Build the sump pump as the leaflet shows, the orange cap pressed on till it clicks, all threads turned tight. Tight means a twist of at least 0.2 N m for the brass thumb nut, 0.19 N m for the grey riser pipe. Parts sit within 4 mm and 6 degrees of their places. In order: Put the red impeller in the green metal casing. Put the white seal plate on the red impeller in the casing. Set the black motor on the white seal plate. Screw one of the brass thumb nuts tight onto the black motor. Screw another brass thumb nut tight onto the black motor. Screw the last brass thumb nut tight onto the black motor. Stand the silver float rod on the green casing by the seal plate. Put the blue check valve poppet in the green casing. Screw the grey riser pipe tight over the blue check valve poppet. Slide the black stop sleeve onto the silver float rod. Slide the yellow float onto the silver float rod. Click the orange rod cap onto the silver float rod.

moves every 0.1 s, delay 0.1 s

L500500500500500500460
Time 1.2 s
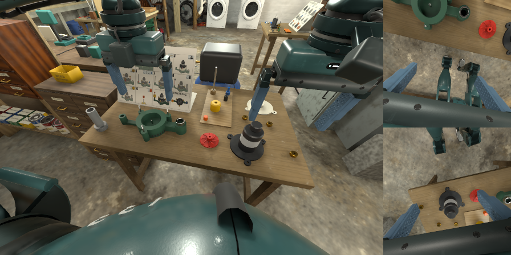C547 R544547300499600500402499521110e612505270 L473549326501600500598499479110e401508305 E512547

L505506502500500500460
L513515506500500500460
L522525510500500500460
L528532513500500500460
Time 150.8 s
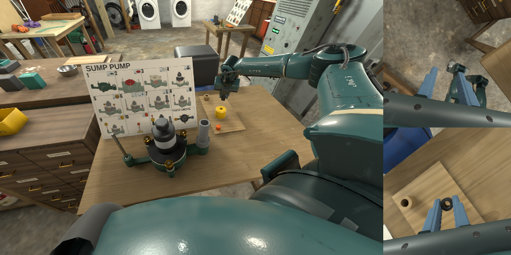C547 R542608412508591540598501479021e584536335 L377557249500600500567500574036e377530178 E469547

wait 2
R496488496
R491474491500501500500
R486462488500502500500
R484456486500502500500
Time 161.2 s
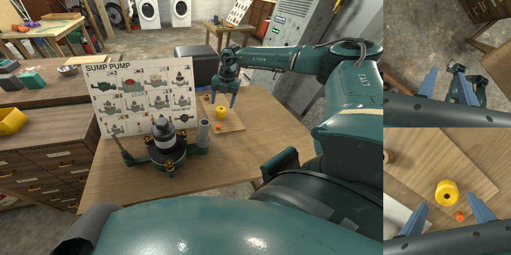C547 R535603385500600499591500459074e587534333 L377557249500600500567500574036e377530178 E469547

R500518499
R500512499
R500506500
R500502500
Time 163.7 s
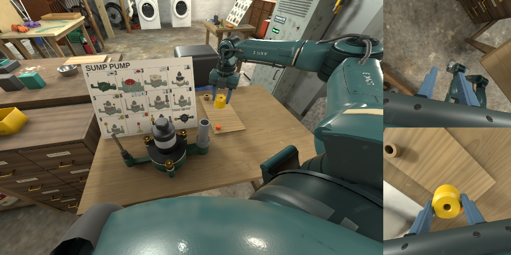C547 R531592382500600499591500459051e587532332 L377557249500600500567500574036e377530178 E469547

R485448488e494481501
R482450486
R478453482
R472461477
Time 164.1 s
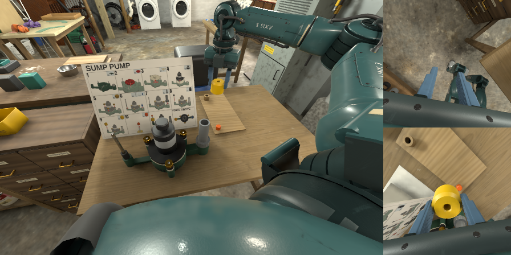C547 R524570376500600499591500459051e585525333 L377557249500600500567500574036e377530178 E469547

R467469472
R462481469
R459490466
R458496465e476486506
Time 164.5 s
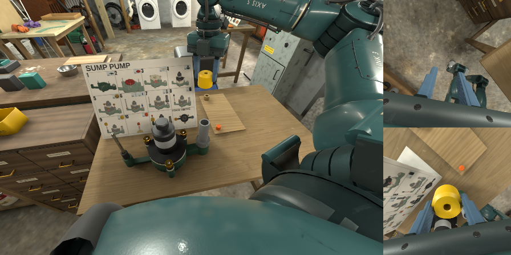C547 R509558363500600499591499459051e578519335 L377557249500600500567500574036e377530178 E469547

R457499465
R457500465
R458500465
R458500465
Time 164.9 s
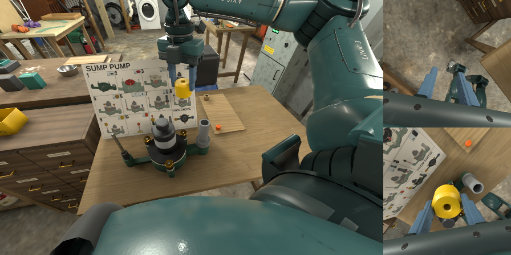C547 R491558347501600499591499459051e566514338 L377557249500600500567500574036e377530178 E469547

R459500465
R457500464
R457500465
R458499465
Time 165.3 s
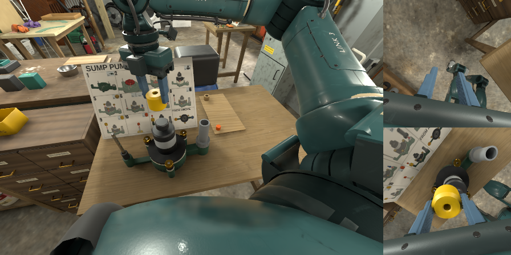C547 R473558332501600498591499459051e549510339 L377557249500600500567500574036e377530178 E469547

R458500465e457490491
R460504466
R463509469
R476516480
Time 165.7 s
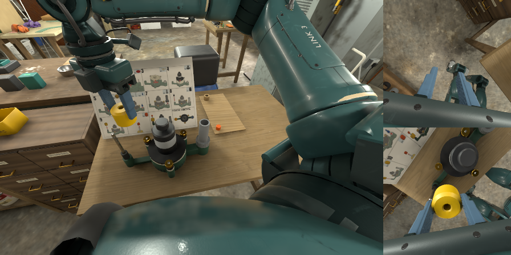C547 R455559317501600498591498459051e530507335 L377557249500600500567500574036e377530178 E469547

R489520492
R498514498
R500506499
hold
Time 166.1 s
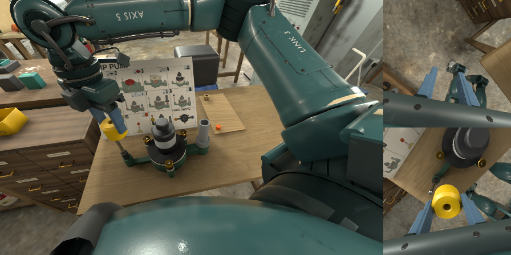C547 R450565313500600498591499459051e523509334 L377557249500600500567500574036e377530178 E469547

hold
R490501507
R481503512
R481504512
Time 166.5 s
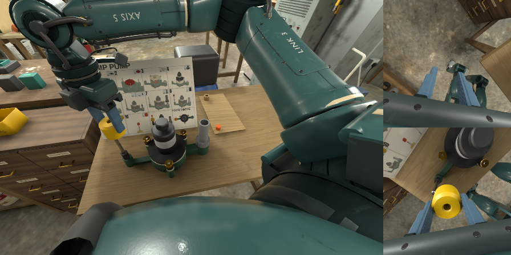C547 R448566315500600498591499459051e521510334 L377557249500600500567500574036e377530178 E469547

R487504509500500500500
R492505506
R495507503
R497507501
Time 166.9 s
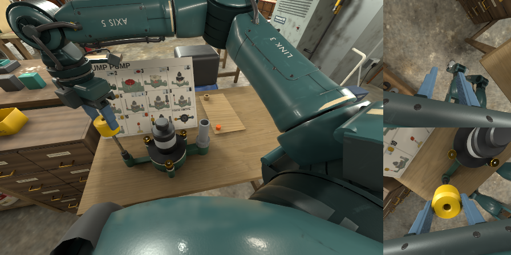C547 R442568318501600498591498459051e516512333 L377557249500600500567500574036e377530178 E469547

R500507500
R500507500
R500509500
R500514500
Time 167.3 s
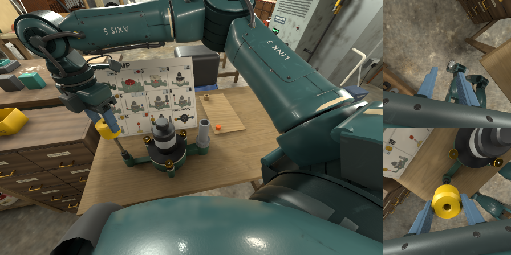C547 R442571318501600498591499459051e516513333 L377557249500600500567500574036e377530178 E469547

R500520500
R500525500
R500526500
R501527499
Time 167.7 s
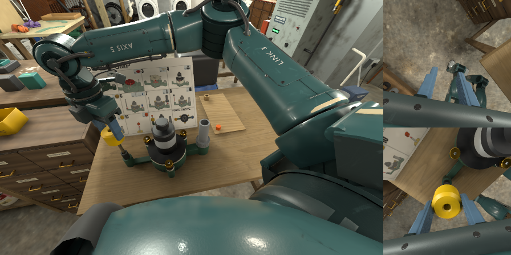C547 R442580318501600498591498459051e515517334 L377557249500600500567500574036e377530178 E469547

R500527500
R500526500
R500523500
R500516499
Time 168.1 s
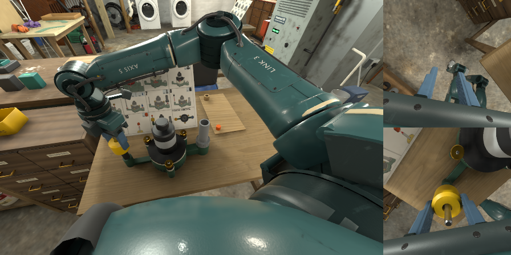C547 R442592318501600498591498459051e514523335 L377557249500600500567500574036e377530178 E469547

R500509500
R500504500
hold
hold
R500502500500500500515
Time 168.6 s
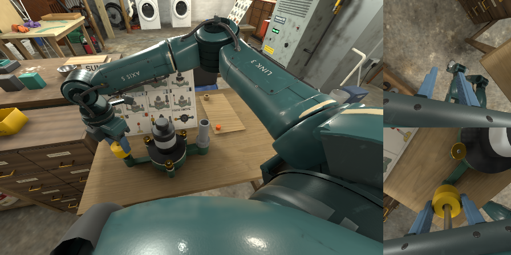C547 R442595318500600498591499459051e514525335 L377557249500600500567500574036e377530178 E469547

hold
R500501500
hold
R500492500
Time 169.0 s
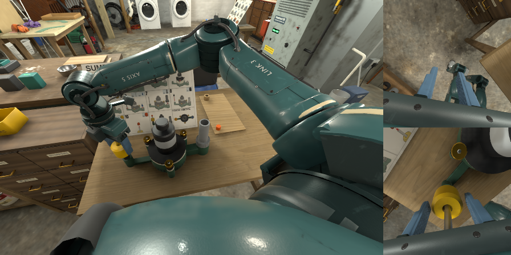C547 R442596318500600498591499459066e514525335 L377557249500600500567500574036e377530178 E469547

R500479500
R500466500
R500459500
R501460505500500500480
